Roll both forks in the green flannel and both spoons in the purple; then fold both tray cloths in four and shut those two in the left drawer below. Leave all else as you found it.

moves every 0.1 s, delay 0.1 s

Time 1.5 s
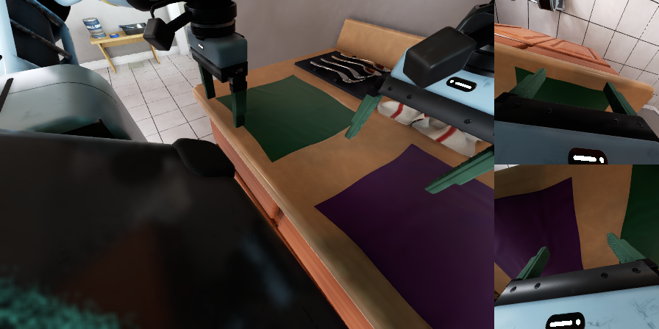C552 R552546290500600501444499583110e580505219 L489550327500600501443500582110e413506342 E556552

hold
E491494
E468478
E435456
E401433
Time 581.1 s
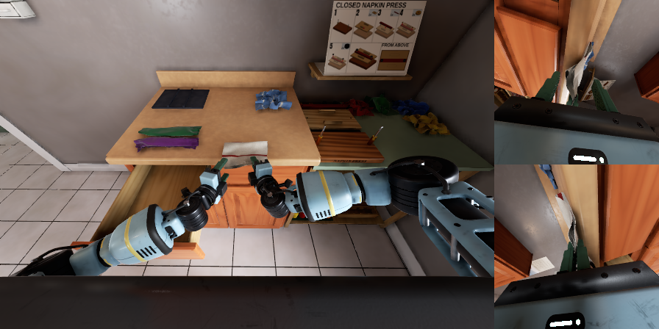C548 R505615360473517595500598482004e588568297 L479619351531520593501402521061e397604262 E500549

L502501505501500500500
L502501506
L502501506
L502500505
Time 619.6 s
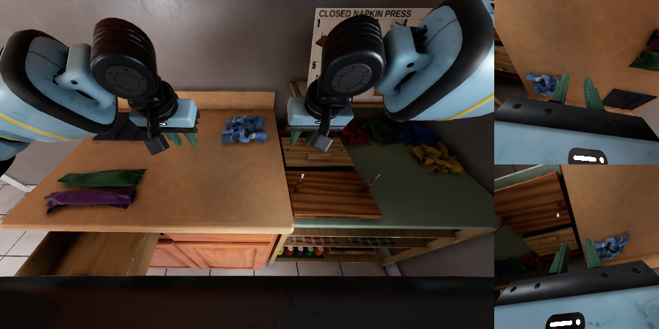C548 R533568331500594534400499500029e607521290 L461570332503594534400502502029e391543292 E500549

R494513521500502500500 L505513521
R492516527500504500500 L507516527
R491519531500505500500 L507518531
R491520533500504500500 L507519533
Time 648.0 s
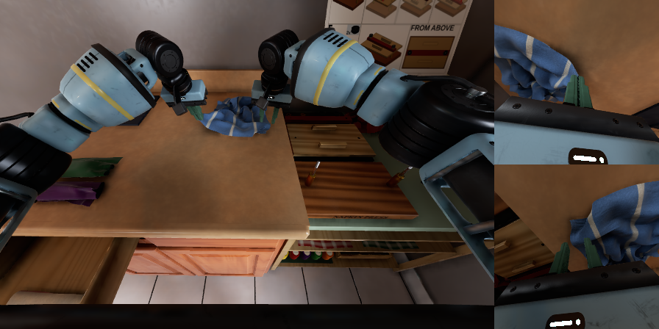C548 R517581371499598521402494520029e567534299 L459579373512593536401511505002e408548294 E500549

R496508492496504501500
R496509493497503500500
R497509494497503500500
R498507495498502501500
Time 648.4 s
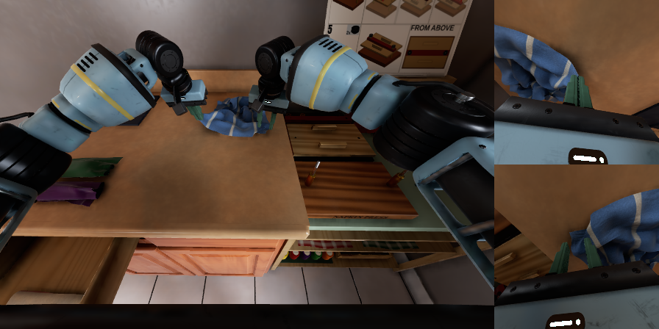C548 R515585368499599516403495525029e565536299 L459579373512593536401511505002e408548294 E500549

R499505497499501501500
hold
R499501499
hold
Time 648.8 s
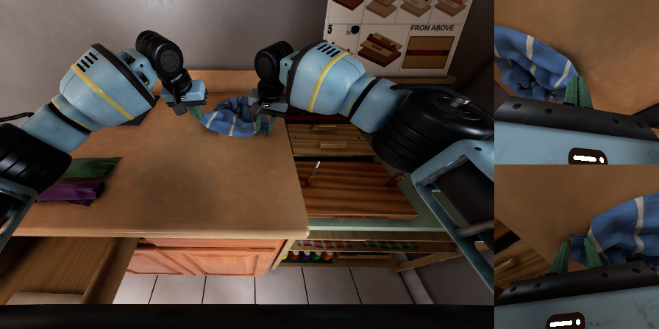C548 R515586367498599515404494526029e566537299 L459579373512593536401511505002e408548294 E500549

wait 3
R500501501
R500502501
R500503500
R500503500
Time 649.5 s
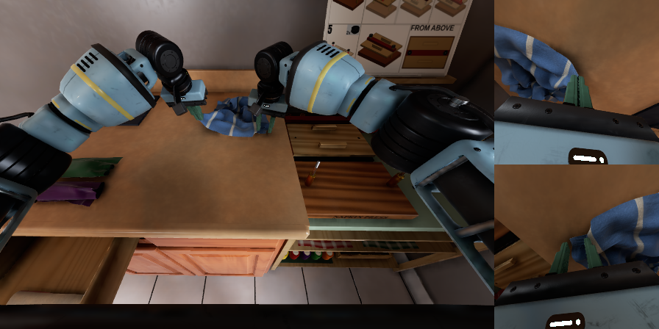C548 R515586367498599515404494526029e566538299 L459579373512593536401511505002e408548294 E500549

R500503501
R500503501
R500503500
hold
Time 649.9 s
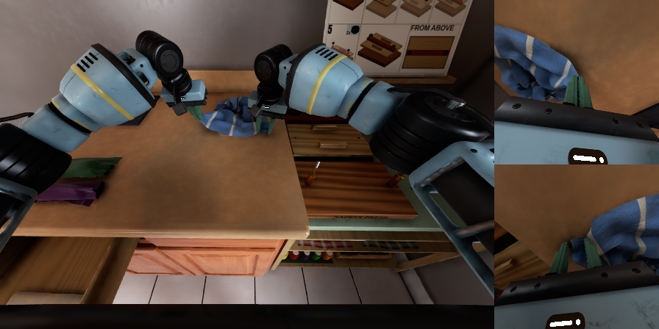C548 R515588367498599515404494526029e566538300 L459579373512593536401511505002e408548294 E500549

hold
hold
R500501500
R500502500
hold
R500503501
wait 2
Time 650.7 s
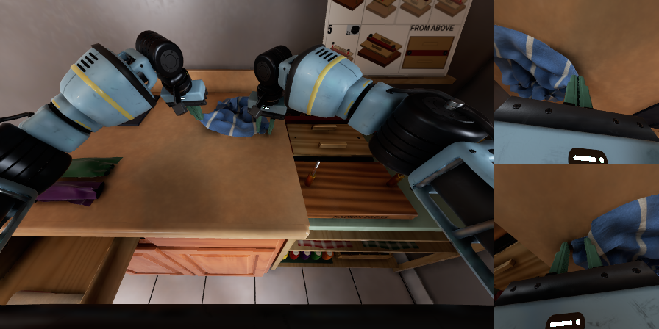C548 R515588367498599515404494526029e565538300 L459579373512593536401511505002e408548295 E500549

hold
hold
R500503500499501499500
R500503500499501498500
R500503500
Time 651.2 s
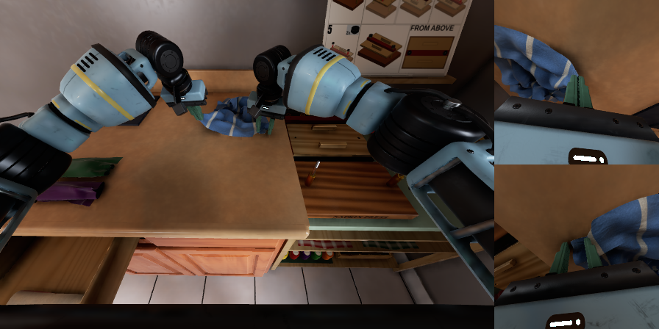C548 R515588367500599514404496527029e564538300 L459579373512593536401511505002e408548295 E500549

hold
hold
R500503501500500500495
hold
hold
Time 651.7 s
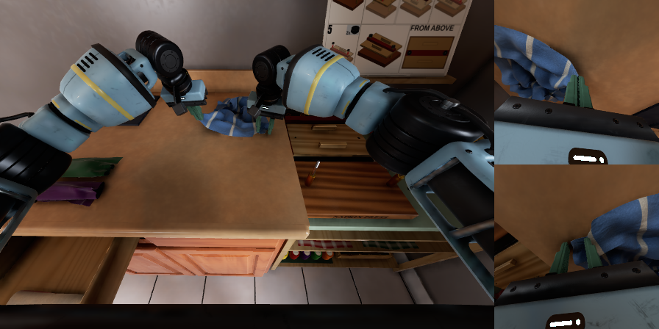C548 R515588367500599515404496527024e564538300 L459579373512593536401511505002e408548295 E500549

R501504500
R501504500500500500494
hold
hold
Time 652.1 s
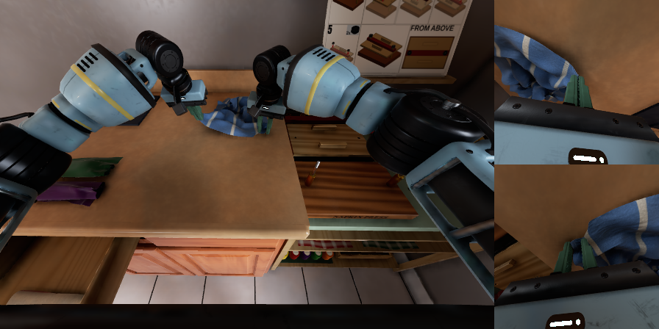C548 R515588367499599515404495527018e564538300 L459579373512593536401511505002e408548295 E500549

hold
R501503500499500499495
hold
R501504500500500499500
hold
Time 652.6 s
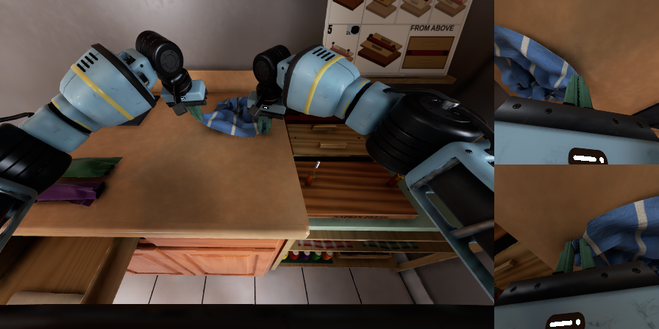C548 R515588367499599514404495527014e564538300 L459579373512593536401511505002e408548295 E500549

R501504500500500499496
hold
hold
hold
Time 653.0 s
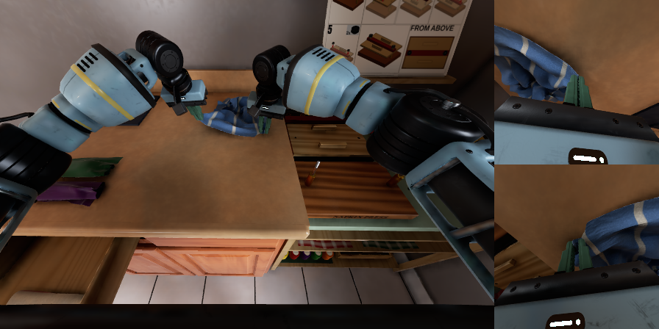C548 R515588367499599515404495527009e564538300 L459579373512593536401511505002e408548295 E500549

R501503500499500499497
hold
R500504500500500500504
hold
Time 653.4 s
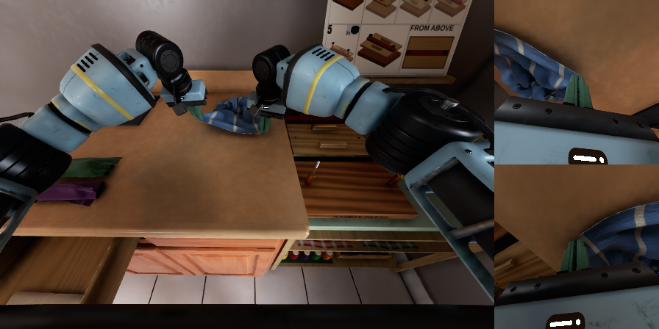C548 R515588367500599515404496527006e564538300 L459579373512593536401511505002e408548295 E500549

R500503500500500500495
hold
R500504500
hold
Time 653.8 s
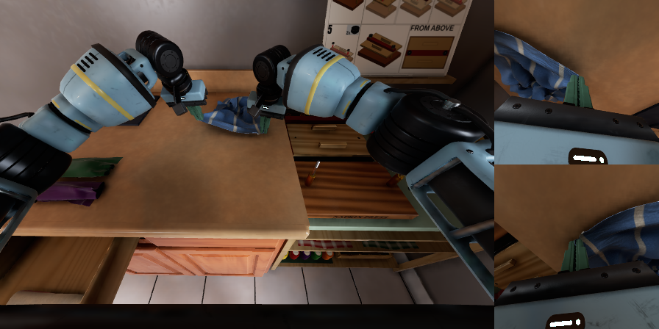C548 R515588367499599515404495527002e564538300 L459579373512593536401511505002e408548295 E500549

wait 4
R500500500 L499499500
R500497500501499500500 L499497500
R500492500503497501500 L499495499500499499500
R501486500505496501500 L500493497501500498500
R501482499506496502500 L500491496501500498500e494496498
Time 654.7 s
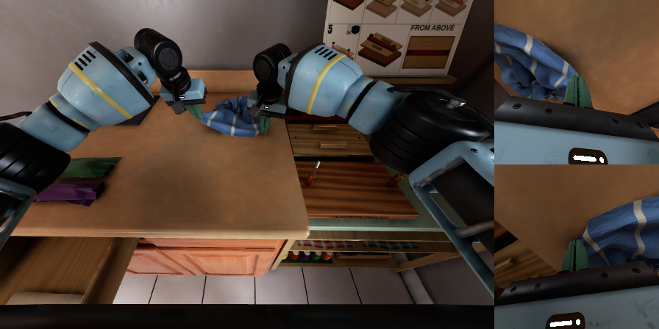C548 R515585367498598518403494524002e568537299 L458577372513592536401512504002e407547294 E500549

R500481497506496502500 L500490495501500498500e493493498
R500478496507496502500 L500486494502499498500e492495497
R500475495509496502500 L499484493504499498500
R501473493510495503500 L499481492505499497500
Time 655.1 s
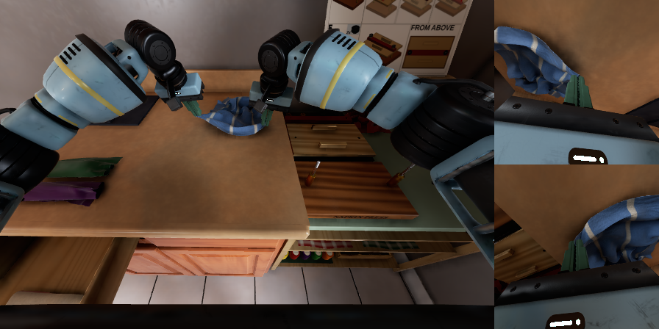C548 R515576366494596528402489517002e576533298 L458572370516591539401515504002e404545293 E500549

R501472492510495503500 L499480492504499497500
R501471491510495502500e521488494 L499478492504499497500
R501471491510496502500e520486493 L499478491505499497500
R500470491510496503500 L499477490505498497500
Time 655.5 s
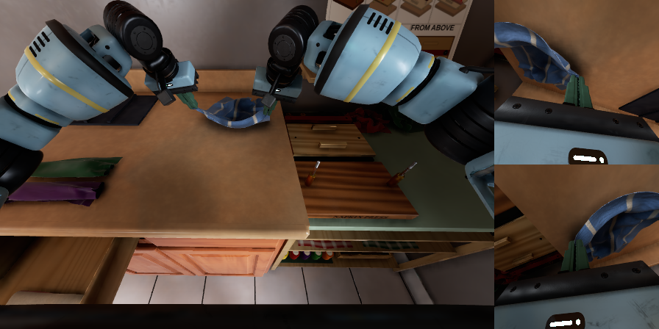C548 R515564362489590542402484508002e585528296 L458563366519587545402519504002e399544291 E500549

R500470490509496503500 L499475490504498498500
R500468489508498502500 L499472489505499498500
R501467488507501502500 L498470487505499498500
R500466488506501501500 L498468486505499498500
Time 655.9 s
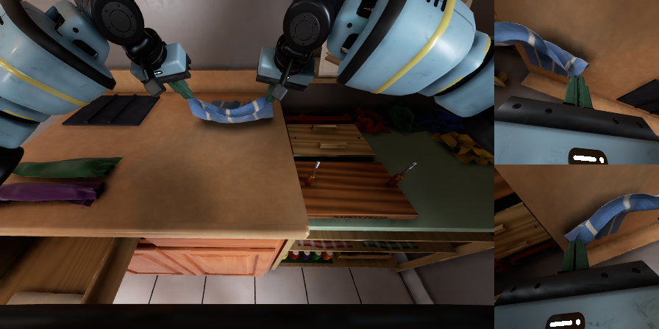C548 R516551358484583553402479502002e591524293 L457551362520583552403522503002e395540289 E500549

R500465487505501501500e506482493 L499467486506499498500
R500466487505501502500e505482493 L499466486506499498500
R500466487506501502500e504483493 L499466486505499498500e494484495
R500466487505501501500 L499466486505499498500
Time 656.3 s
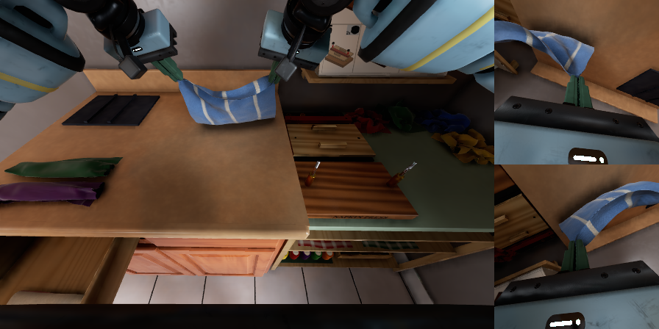C548 R516535352483578560403477502002e593516290 L457536356522577560403525504002e393534287 E500549

R500465486505501501500 L499466486505499499500
R500465486505501501500 L499466486505499499500
R500465487504501501500 L499466486504499499500
R500466487504501501500 L499466487504499499500
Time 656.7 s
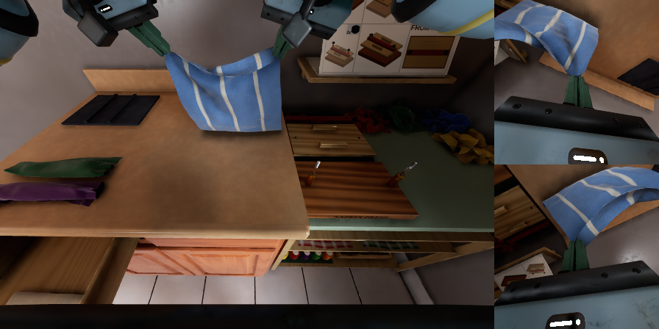C548 R516520346483573566403475502002e593509287 L457521350522572565404526504002e393528286 E500549

R500467487504501501500e498481492 L499467487504499499500
R500469488504501500500e498481491 L500469487503499499500
R500471489503501501500 L500472488503499500500
R500477491502501501500 L500477491503499500500
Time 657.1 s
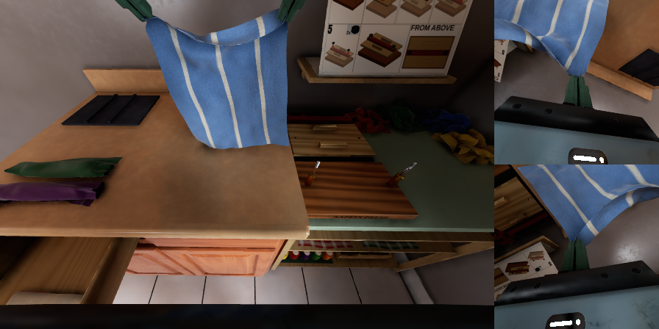C548 R516506341483569571403475502002e592502284 L457507344522568569404527504002e394521285 E500549

R500483493502500500500 L500483494
R499491496 L500491497
R500497499
hold
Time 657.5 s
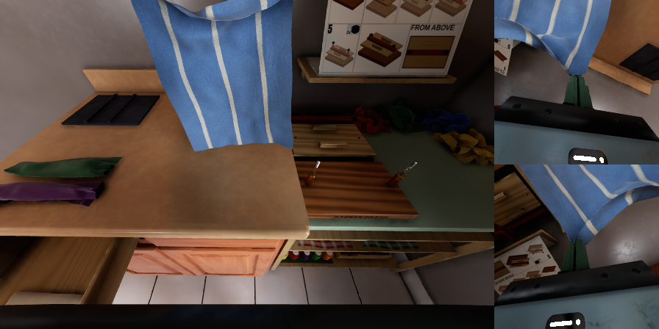C548 R516500338483567572403474502002e591499283 L456500342522567571404527504002e395518285 E500549

L500501500
hold
hold
hold
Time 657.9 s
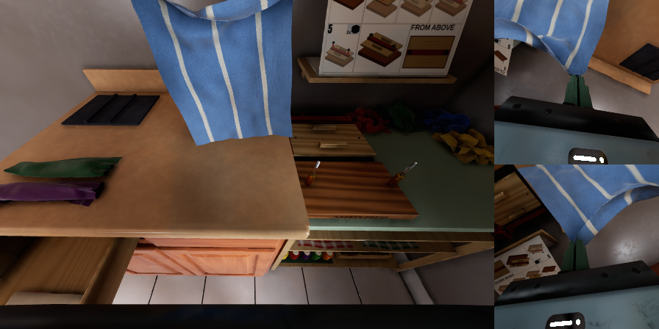C548 R516500338483567572403474502002e591499283 L456501342522567571404527504002e395518285 E500549

hold
hold
hold
hold
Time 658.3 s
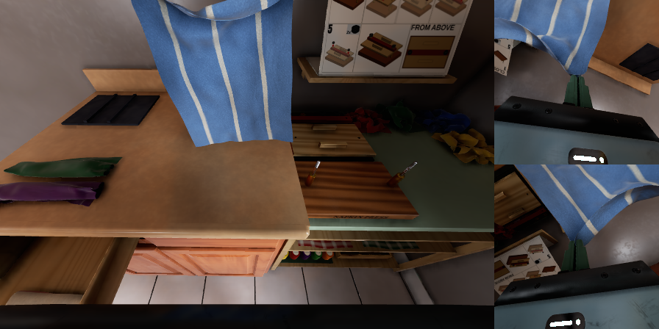C548 R516500338483567572403474502002e591499283 L456501342522567571404527504002e395518285 E500549

hold
hold
hold
hold
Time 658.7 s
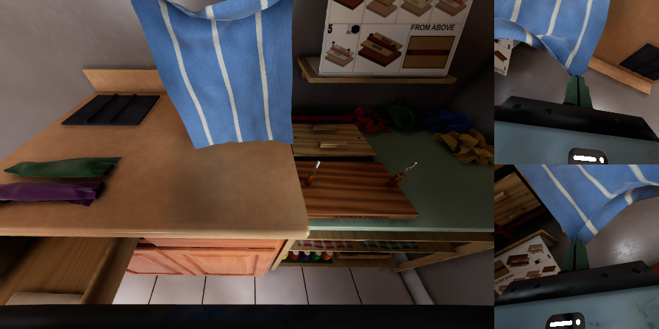C548 R516500338483567572403474502002e591499283 L456501342522567571404527504002e395518285 E500549

hold
hold
hold
hold
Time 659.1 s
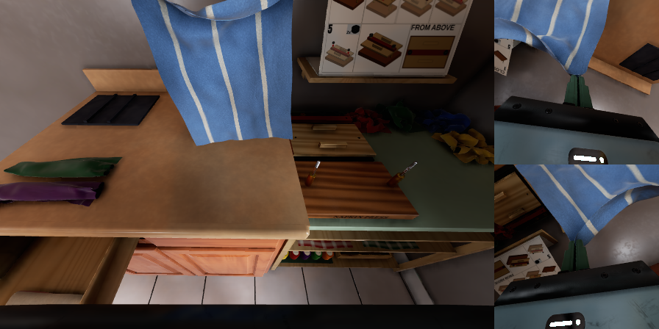C548 R516500338483567572403474502002e591499283 L456501342522567571404527504002e395518285 E500549

hold
hold
hold
hold
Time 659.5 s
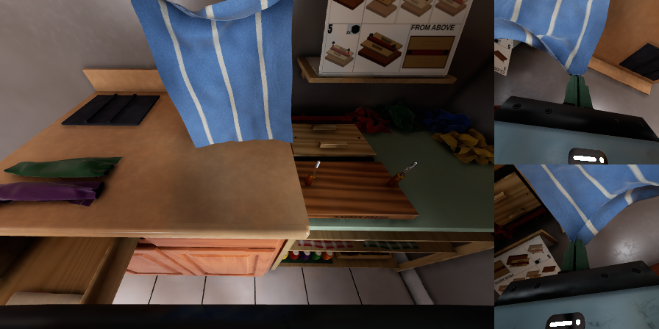C548 R516500338483567572403474502002e591499283 L456501342522567571404527504002e395518285 E500549

hold
hold
hold
hold
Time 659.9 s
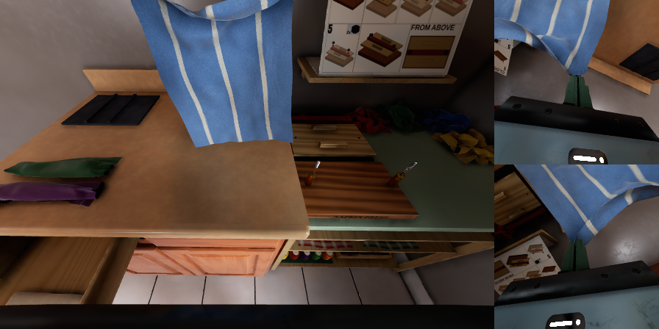C548 R516500338483567572403474502002e591499283 L456501342522567571404527504002e395518285 E500549

hold
hold
hold
hold
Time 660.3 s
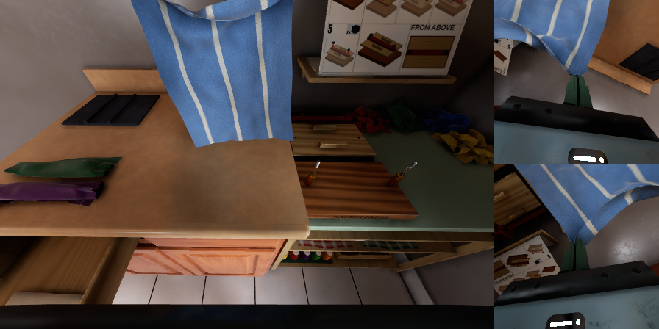C548 R516500338483567572403474502002e591499283 L456501342522567571404527504002e395518285 E500549

hold
R501501500500500501500
R502502501 L500500501500500499500
R504504501499500501500
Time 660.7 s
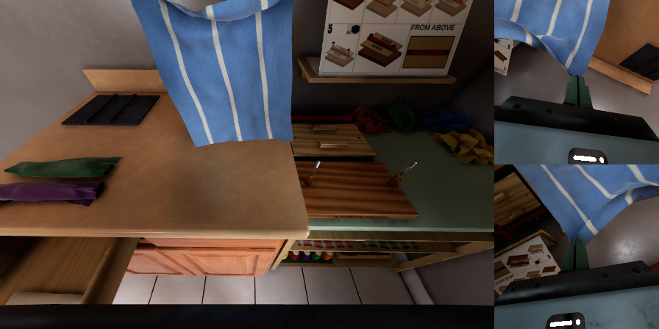C548 R516500338483567572404473502002e592500283 L456501342522567571404528504002e395518285 E500549

R504505501499500501500 L500501501499500499500
R505505501499499502500 L500501501499500498500
R505505502499499502500 L500501501499500498500
R505505502 L500500501499500499500
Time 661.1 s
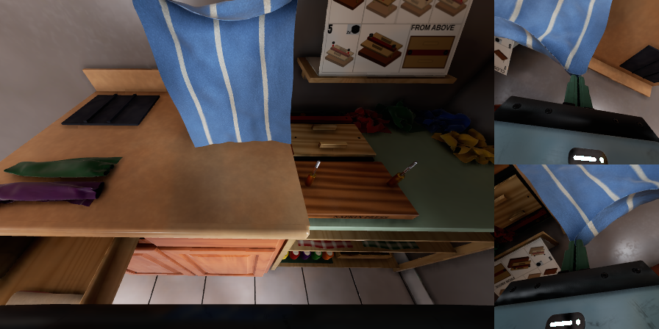C548 R518502339481568571404471502002e595502283 L456501342524567570405530504002e395519285 E500549

R504504501499500501500 L500500501499501499500
R504503501
R503503501499500501500
hold
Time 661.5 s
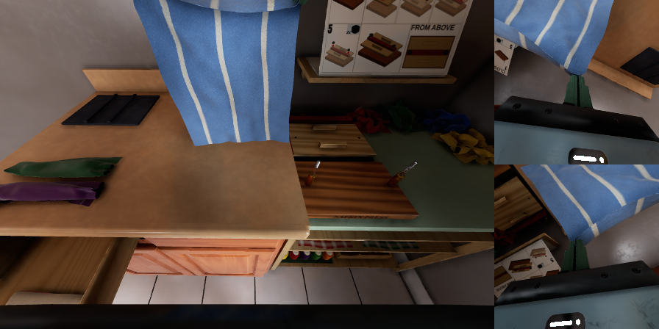C548 R520504339480569570405470502002e596504283 L456501342525568569405531504002e395519285 E500549

hold
L500500500
hold
hold
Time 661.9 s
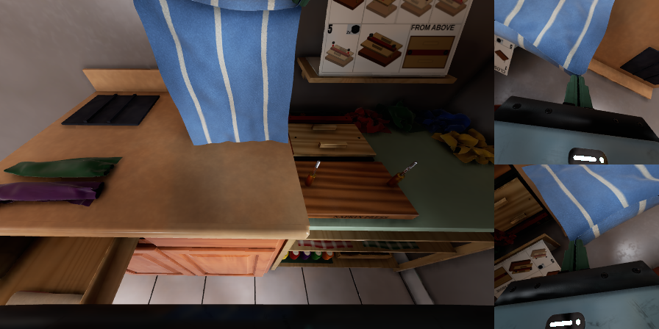C548 R520504339480569570405470502002e596504283 L456501342525568569405531504002e395519285 E500549

hold
hold
R500499499
hold
hold
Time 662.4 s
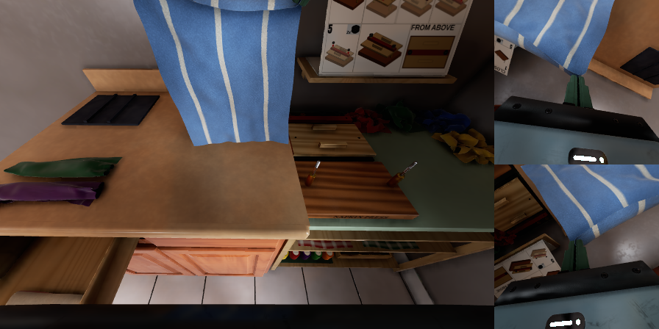C548 R520504339480569570405470502002e596504283 L456501342525568569405531504002e395519285 E500549

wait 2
B495501500
B483504500
R500499498 B469507500
L499497494500500499500 B456510500
